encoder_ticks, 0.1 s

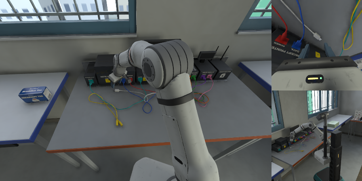R joints -44 34 89 12 38 -32, 516 476 68, 14 32 -94, -92 39 0, 52. Torso joints 391. Base. Head 17 46. Camera 0 174 603, 66 21 -72, 30 -95 0
1551,2440,3059,2190,2486,1684,52,391,0,0,2048,2246,2569

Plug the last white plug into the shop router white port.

1554,2442,3058,2199,2488,1658,52,391,0,0,2048,2246,2569
